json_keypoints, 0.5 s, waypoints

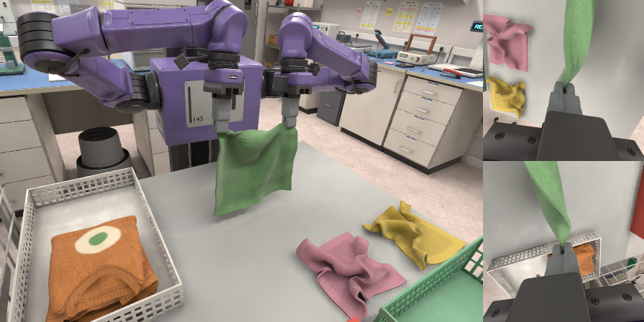R 396 -90 1069, 21 -12 -97, 98 8 21, 4. L 380 108 1048, 21 -6 -98, -98 -8 -20, 4. Base. Camera 926 -301 1319, -77 39 -51, 42 90 5
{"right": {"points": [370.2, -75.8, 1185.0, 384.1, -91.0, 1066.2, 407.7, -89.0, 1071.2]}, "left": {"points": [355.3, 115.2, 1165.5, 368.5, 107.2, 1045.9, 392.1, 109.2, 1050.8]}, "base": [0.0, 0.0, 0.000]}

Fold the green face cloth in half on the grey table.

{"right": {"points": [381.5, -81.1, 1175.0, 394.6, -95.3, 1055.9, 420.2, -93.3, 1061.3]}, "left": {"points": [365.1, 118.4, 1153.1, 381.5, 111.3, 1034.1, 401.0, 113.0, 1038.3]}}
